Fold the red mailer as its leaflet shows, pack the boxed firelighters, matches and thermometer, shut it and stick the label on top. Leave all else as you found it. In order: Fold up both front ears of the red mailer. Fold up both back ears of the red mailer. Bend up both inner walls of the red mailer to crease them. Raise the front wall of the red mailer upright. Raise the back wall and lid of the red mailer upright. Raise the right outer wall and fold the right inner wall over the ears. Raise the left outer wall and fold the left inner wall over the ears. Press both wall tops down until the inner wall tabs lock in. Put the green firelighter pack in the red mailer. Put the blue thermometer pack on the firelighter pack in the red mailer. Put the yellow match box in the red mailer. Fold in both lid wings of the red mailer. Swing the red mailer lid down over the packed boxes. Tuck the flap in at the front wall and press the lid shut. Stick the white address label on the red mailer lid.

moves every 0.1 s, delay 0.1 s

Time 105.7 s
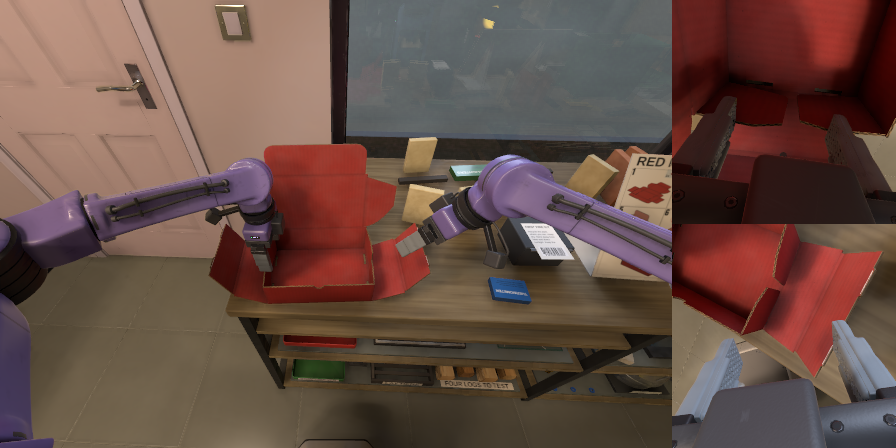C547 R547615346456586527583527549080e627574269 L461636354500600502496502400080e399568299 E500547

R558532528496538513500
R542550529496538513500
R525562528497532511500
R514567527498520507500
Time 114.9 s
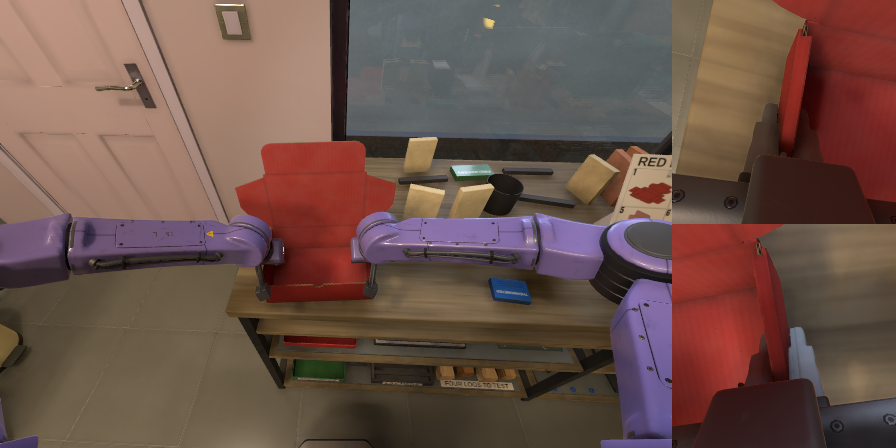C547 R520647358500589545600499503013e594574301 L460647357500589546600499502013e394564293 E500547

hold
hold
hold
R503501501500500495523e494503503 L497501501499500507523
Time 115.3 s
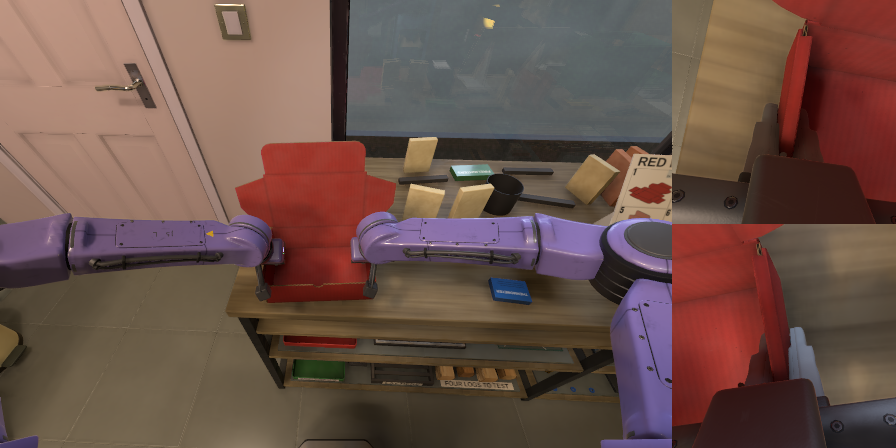C547 R520647358500589545600499503013e594574301 L460647357499589546600499502013e394564293 E500547

R506503502500500489500 L494504501499500513500
R510505502501500483500 L490506501499500519500
R511507502501500482500 L489508501499500520500
R508510501501500486500 L490511501499500516500
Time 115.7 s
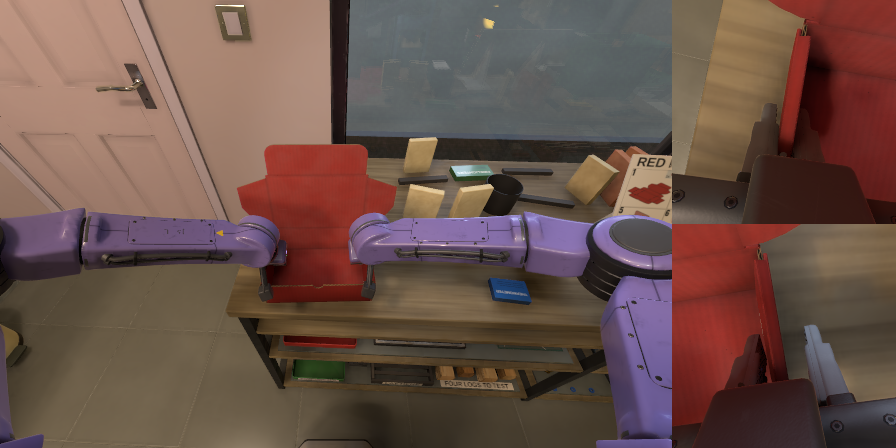C547 R522649359513588546599484503036e589573304 L459648358489588546599512502016e399562297 E500547

R505513501 L491514501
R503516501499501496500 L494513501
R502515500499501497500 L498507500
R501517500500500497500 L498506500
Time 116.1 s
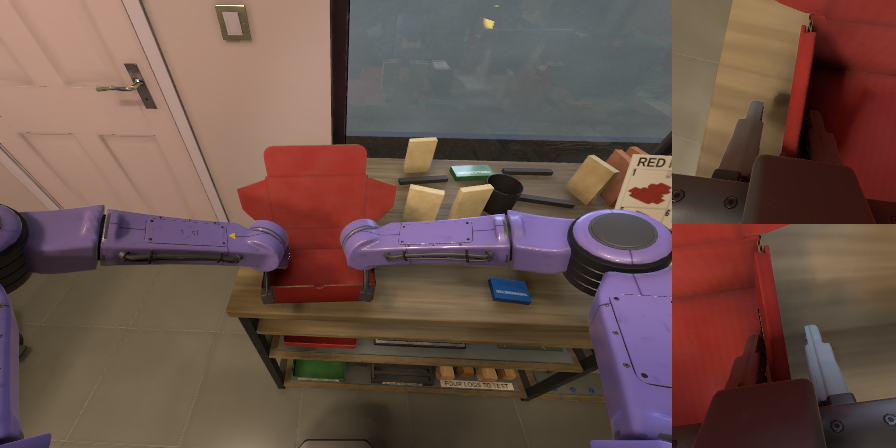C547 R523651359518587546597478503036e585573306 L457650358482587546598520502036e402562299 E500547

R502521501500500496500
R502522501e495511502
R502523501e495513502
hold
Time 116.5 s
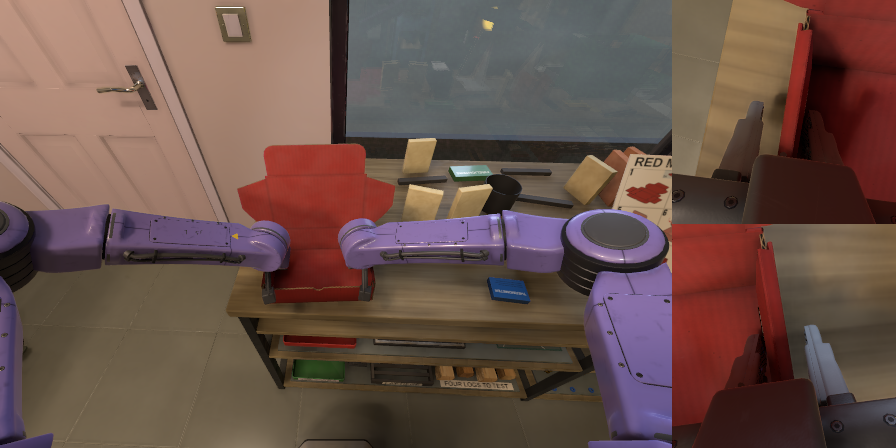C546 R523652360519587544597476504036e584574307 L457651358480587545598521502036e403562301 E500547

R502520502 L498506502500500502500
R502513502503501498500 L498509502
R503505503504501499500 L498513502500500503500
R502501503504501501500 L499516502500500503500
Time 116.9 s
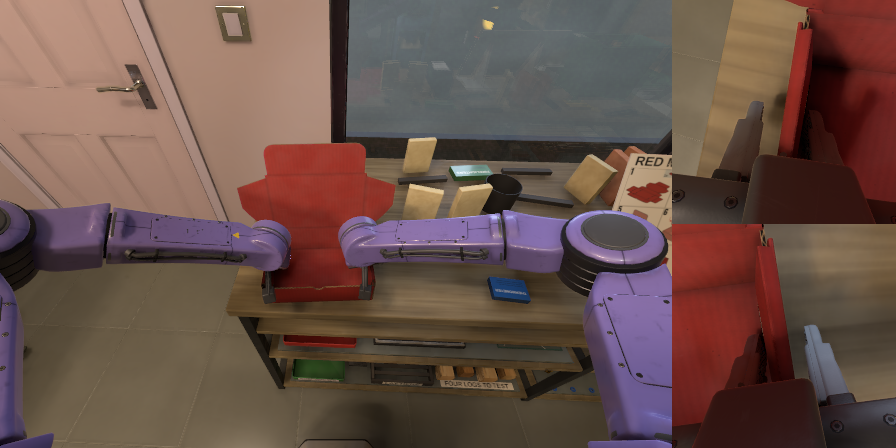C546 R523652359519588543597477504036e585574307 L457650358479587545598522502036e403562301 E500547

R502499503504501503500 L498519502500500504500e507510506
R501500503 L498521502
R502501503 L498522502
hold
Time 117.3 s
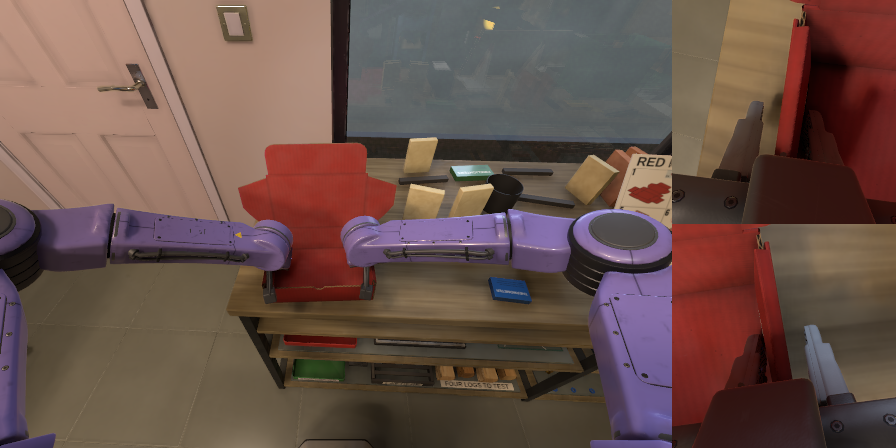C546 R523650360518588545598479502036e586573306 L458651358479587544597523500036e404563301 E500547

R501503503501500502500 L499519503502498501500
R497502503501500508500 L502508503503498493500
R494500503500500514500 L506497503504498484500
R494499503500500513500e518508493 L505494504504498485500
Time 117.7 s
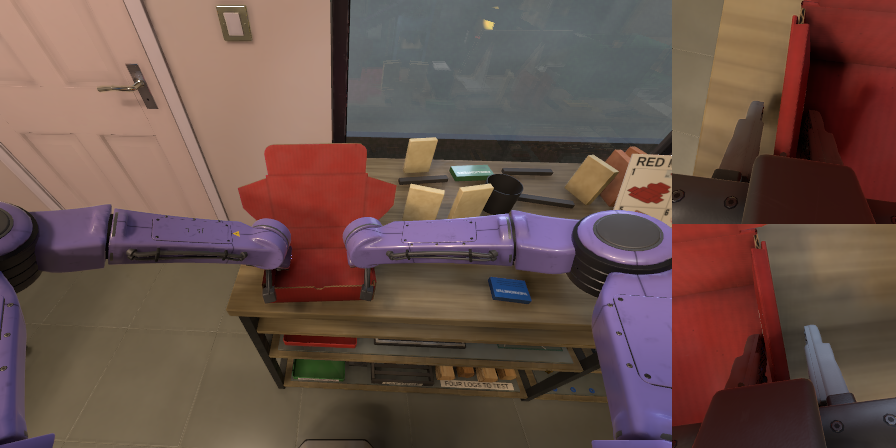C547 R522650359512588545599486502036e589573305 L459651357486589542599515501036e401563299 E500547

Re512505495 L502494504504499490500
R497499500500499504500 L500496502
hold
hold
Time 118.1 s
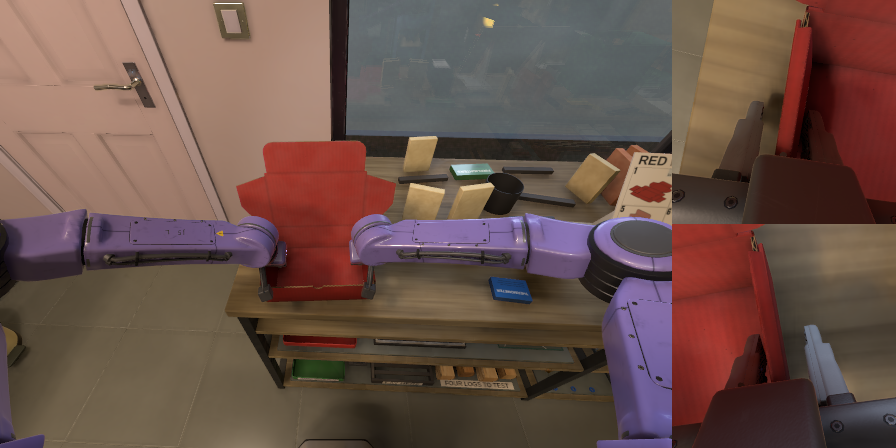C547 R521649359505589545600493502036e592574303 L459649357493589545600507502036e397563296 E500547

hold
hold
R503499500501500495500 L497498500501500505500
R506497500501500491500 L494496500500500509500
R508496500501500487500 L493496500500500513500
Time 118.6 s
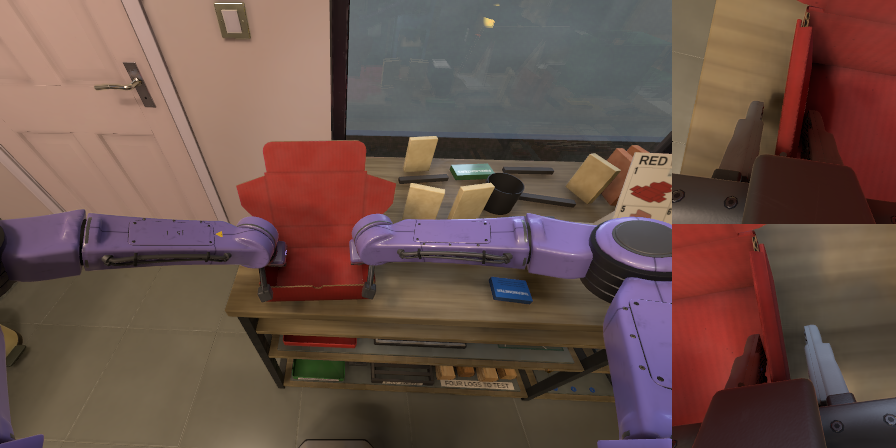C547 R521649359507589546600491503036e591573303 L459649357491589546600509502036e398562296 E500547

R508498500500500487500 L492498500500499513500
R506502500500500490500 L494502499
R503505501 L496505500500500505500
R502506500 L498506500
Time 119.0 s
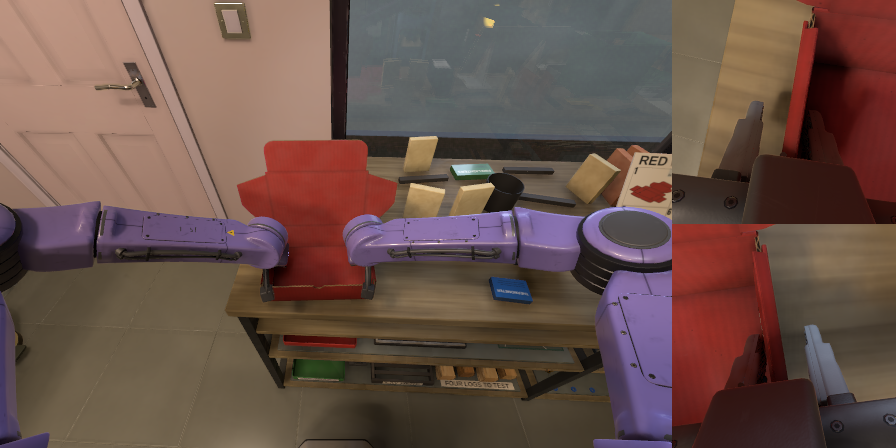C547 R523649359518587546598479503036e586571305 L457648357480587545598521502036e403560298 E500547

R502507500 L498507500
hold
hold
hold
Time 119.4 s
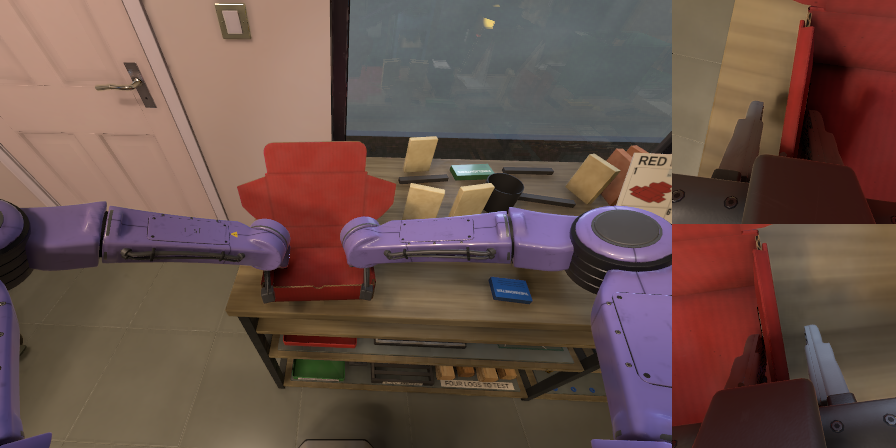C547 R523649359518587546598478503036e586572305 L457649358480587546598522502036e403561299 E500547

R503509500e499507501
R503513500500500497500e497509502 Le499504501
R503517500500500496500
R503520500
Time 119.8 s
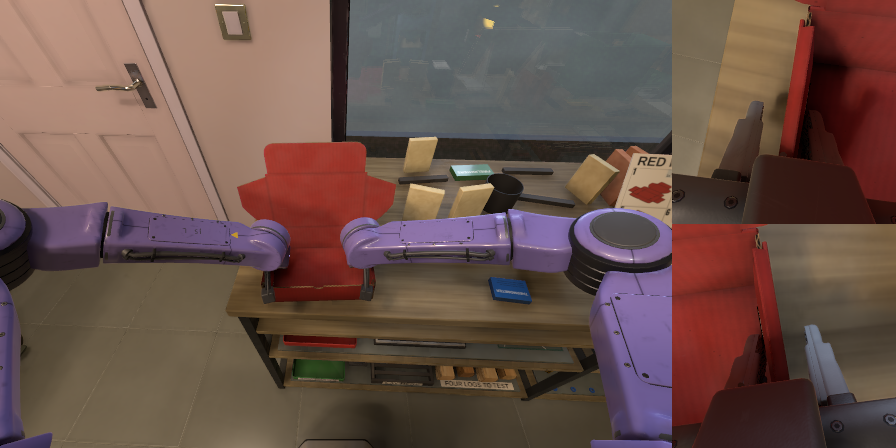C547 R523651359518587546597478503036e586574306 L457650358480587546598522502036e403562300 E500547

R503522500500501496500
R503523500
hold
hold
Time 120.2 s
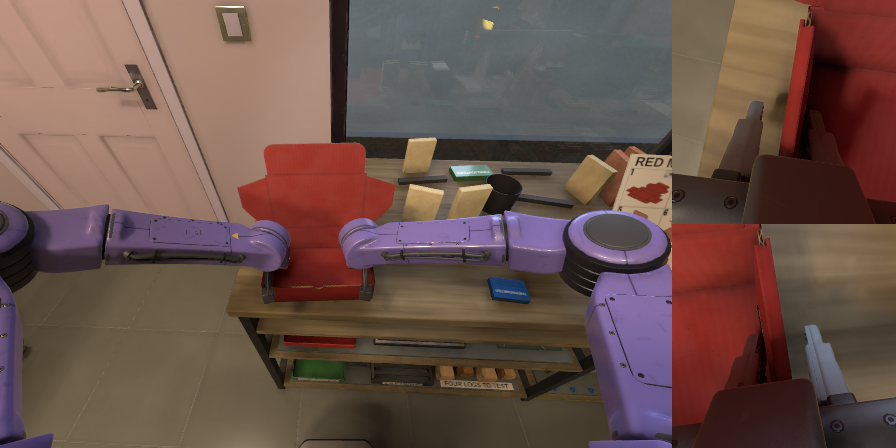C546 R523652360519587545597477504036e585574307 L457650358480587546598522502036e403563300 E500547

hold
hold
hold
hold
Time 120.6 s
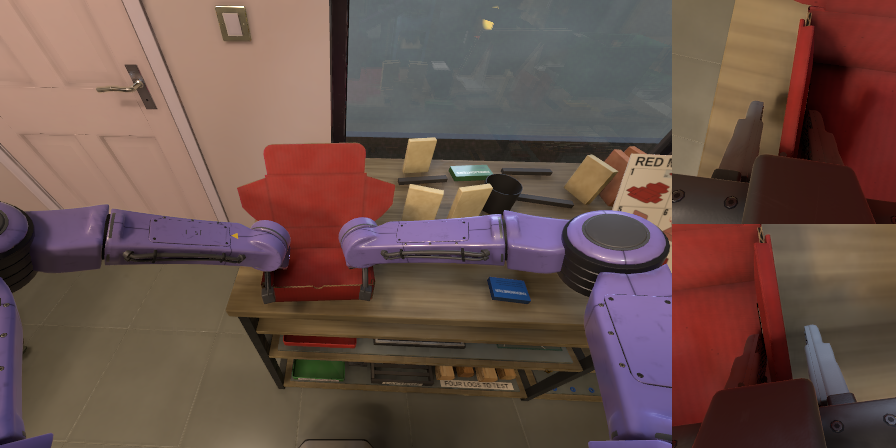C546 R523652360519588544597477504036e585574307 L457650358480587546598522502036e403563300 E500547

hold
hold
R503519502
hold
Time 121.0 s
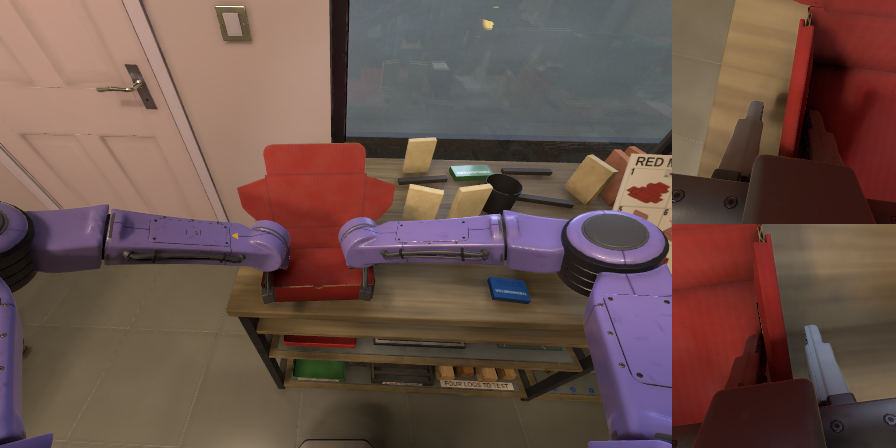C546 R523652360519588544597477504036e585574307 L457650358480587546598522502036e403563300 E500547

hold
hold
hold
hold
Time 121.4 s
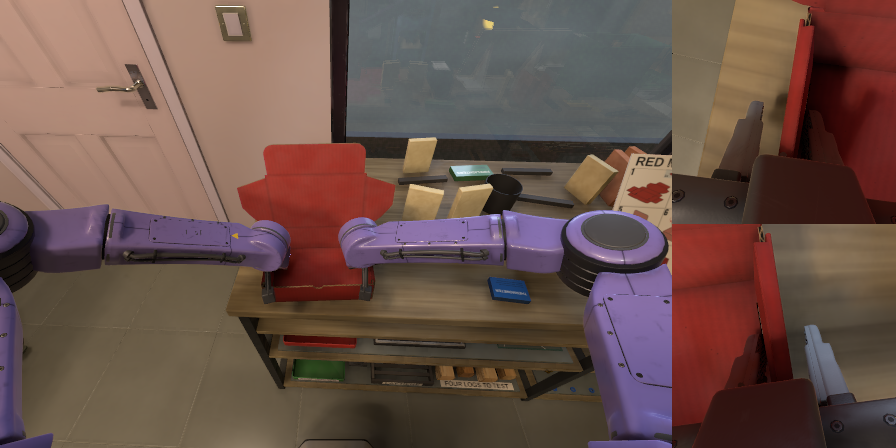C547 R523652359519588544597477504036e585574307 L457650358480587546598522502036e403563300 E500547

hold
hold
hold
R503521502
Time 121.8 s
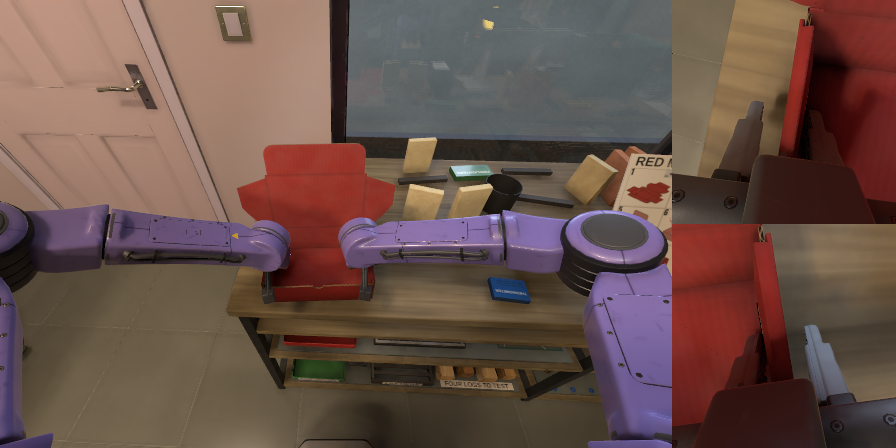C547 R523652359519588544597476504036e585574307 L457650358480586546598522502036e403563300 E500547

R503523502
R503523502503501496500
hold
hold
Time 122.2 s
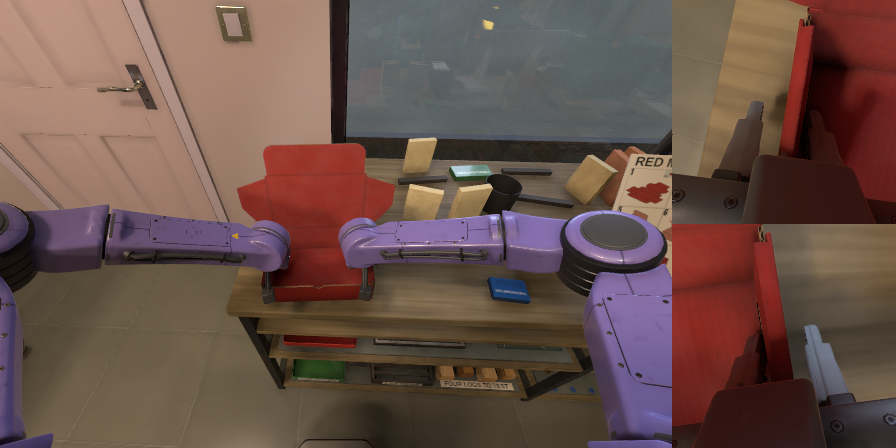C546 R523652360520588544597476504036e584574307 L457650358479586546598522502036e403563301 E500547

R503522502 L498505501
R503515502503501498500 L498508501499500502500
R504507502503501499500 L498513501
R504502502503501500500 L498517501499500503500
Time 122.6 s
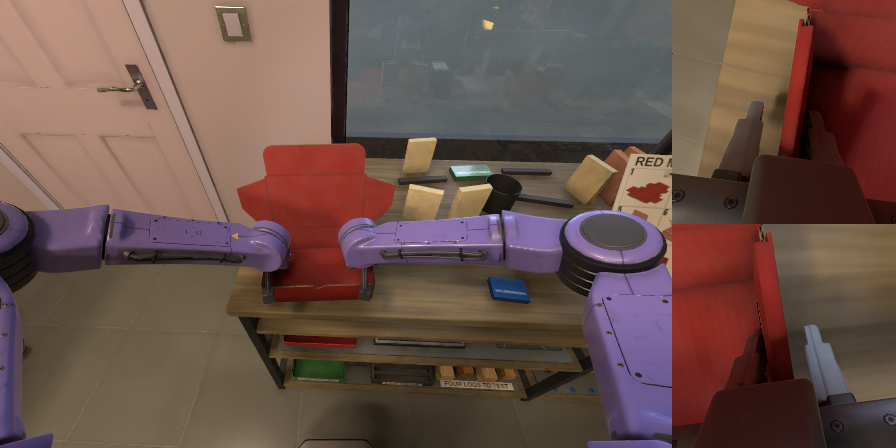C546 R523652360519588544597477504036e585574307 L457650358479586546597522502036e403563301 E500547

R503498502504501501500e506501498 L498520502500500504500
R503498502 L497521502500500504500
L498523502
R503501503 L498523502
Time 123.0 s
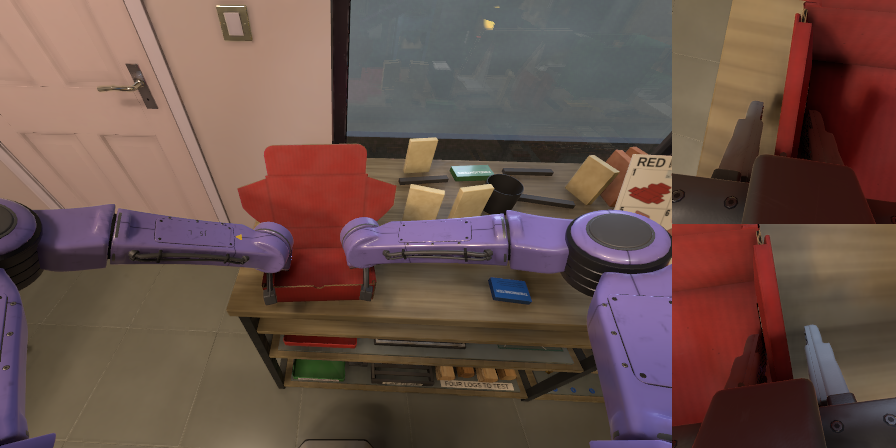C546 R523651359518587545598478503036e586574306 L458652358478587545597524501036e405563302 E500547

R503501504501500499500
hold
hold
hold
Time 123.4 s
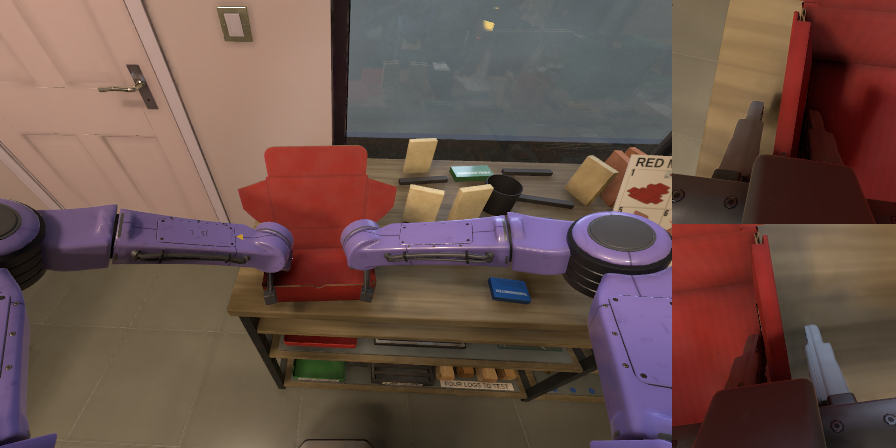C546 R524651359519587546597478502036e587574306 L458652358479587545597524500036e405563302 E500547

R502501504500500501500 L498515502501499502500
R501501504500500502500 L499508502501499500500
R500500504500500503500 L500502502502499498500e494502497
R498499504500500505500 L501497502502499495500
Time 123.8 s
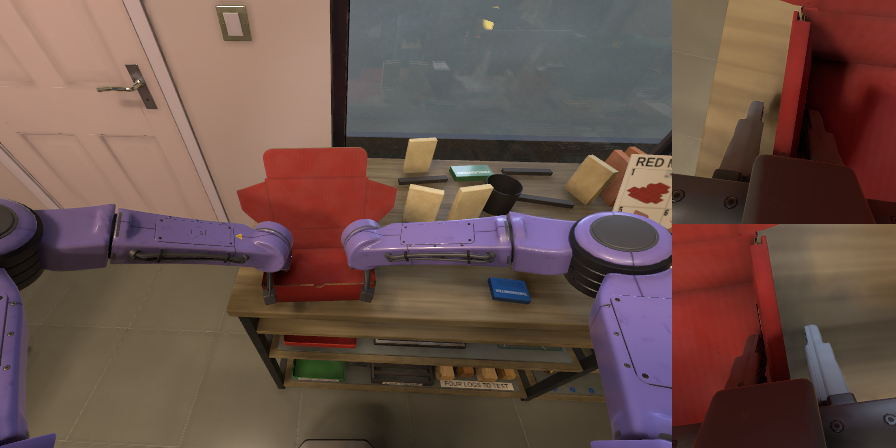C547 R523651359517587546598480502036e587574305 L458652357480588544597522501036e404562300 E500547

R495499502500500509500 L503495502503499489500
R493498500500500512500 L505494502502499485500
R494499499500500511500 L505496501502500487500
R496499500 L503498500
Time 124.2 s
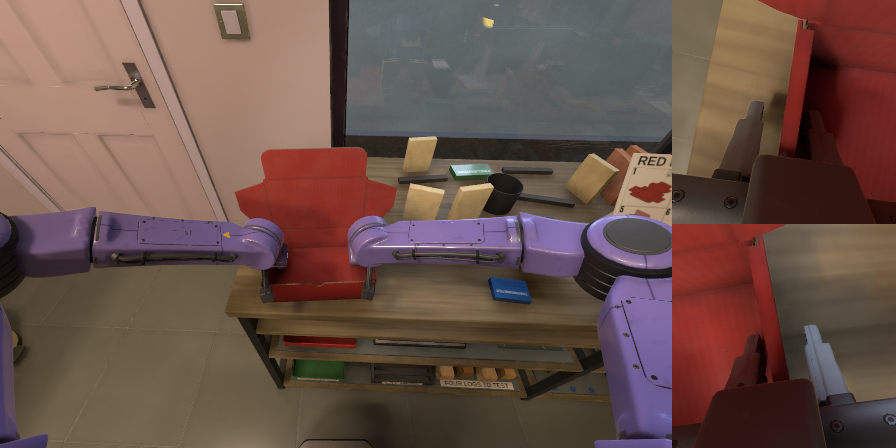C547 R522650359509589546599489502036e590574303 L459650357489589545599511502036e400563297 E500547

hold
L501500500
R500501500
hold
